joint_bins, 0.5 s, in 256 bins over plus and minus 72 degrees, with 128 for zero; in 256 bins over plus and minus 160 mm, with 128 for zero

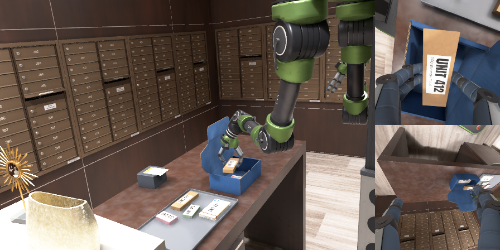R joints 75 16 128 34 -107 -156, 315 -568 412, 45 34 -83, -46 88 11, 126, tips 0 -75 146, 12 74 147, -12 74 147. L joints -33 20 75 -33 -74 -119, 564 -31 123, -2 -1 -100, 91 41 -2, 46, tips 0 32 145, 12 -32 146, -12 -32 146. Torso joints 817. Base. Camera -342 1051 723, 72 -65 -26, -69 -72 -10

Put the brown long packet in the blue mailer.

128 128 128 128 128 128 255 128 128 128 128 128 128 128 128 128 127 129 126 130 135 120 64 128 128 128 128 128 128 128 128 128 128 128 128 128
